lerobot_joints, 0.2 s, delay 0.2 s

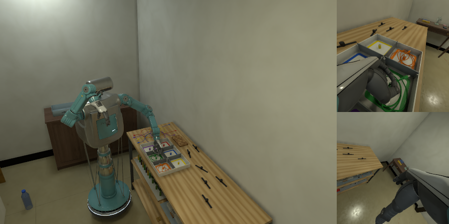R joints 114 32 -50 72 66 -115 30, 505 -258 639, 0 0 -100, 100 0 0, 96, tips 15 -12 123, 21 106 124, 4 106 125. L joints 21 54 -46 93 56 -31 72, 468 259 59, 7 -72 -69, -87 -38 31, 0, tips 18 -38 107, 19 -51 108, 7 -44 65. Torso joints 449. Base. Camera 1718 -954 1406, -60 66 -46, 73 68 3
{"right_j1.pos": 114.2, "right_j2.pos": 31.5, "right_j3.pos": -49.8, "right_j4.pos": 71.8, "right_j5.pos": 65.7, "right_j6.pos": -115.0, "right_j7.pos": 30.2, "right_grip.pos": 100, "right_thumb_x.pos": 15.0, "right_thumb_y.pos": -12.0, "right_thumb_z.pos": 123.1, "right_index_x.pos": 21.2, "right_index_y.pos": 105.6, "right_index_z.pos": 124.2, "right_middle_x.pos": 4.0, "right_middle_y.pos": 106.3, "right_middle_z.pos": 125.3, "left_j1.pos": 21.5, "left_j2.pos": 54.4, "left_j3.pos": -45.7, "left_j4.pos": 93.3, "left_j5.pos": 55.9, "left_j6.pos": -31.0, "left_j7.pos": 72.4, "left_grip.pos": 0, "left_thumb_x.pos": 18.0, "left_thumb_y.pos": -37.9, "left_thumb_z.pos": 107.2, "left_index_x.pos": 19.2, "left_index_y.pos": -50.7, "left_index_z.pos": 108.2, "left_middle_x.pos": 6.7, "left_middle_y.pos": -44.0, "left_middle_z.pos": 65.3, "t1.pos": 448.6, "forward.pos": 0.0, "left.pos": 0.0, "turn_left.pos": 0.0}

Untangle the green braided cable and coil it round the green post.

{"right_j1.pos": 114.2, "right_j2.pos": 31.5, "right_j3.pos": -49.8, "right_j4.pos": 71.8, "right_j5.pos": 65.7, "right_j6.pos": -115.0, "right_j7.pos": 30.2, "right_grip.pos": 100, "right_thumb_x.pos": 15.0, "right_thumb_y.pos": -12.0, "right_thumb_z.pos": 123.1, "right_index_x.pos": 21.2, "right_index_y.pos": 105.6, "right_index_z.pos": 124.3, "right_middle_x.pos": 4.0, "right_middle_y.pos": 106.3, "right_middle_z.pos": 125.3, "left_j1.pos": 26.3, "left_j2.pos": 53.9, "left_j3.pos": -50.9, "left_j4.pos": 93.8, "left_j5.pos": 50.0, "left_j6.pos": -36.8, "left_j7.pos": 61.9, "left_grip.pos": 0, "left_thumb_x.pos": 17.7, "left_thumb_y.pos": -41.8, "left_thumb_z.pos": 105.2, "left_index_x.pos": 19.8, "left_index_y.pos": -46.8, "left_index_z.pos": 105.6, "left_middle_x.pos": 6.7, "left_middle_y.pos": -44.0, "left_middle_z.pos": 67.2, "t1.pos": 448.6, "forward.pos": 0.0, "left.pos": 0.0, "turn_left.pos": 0.0}
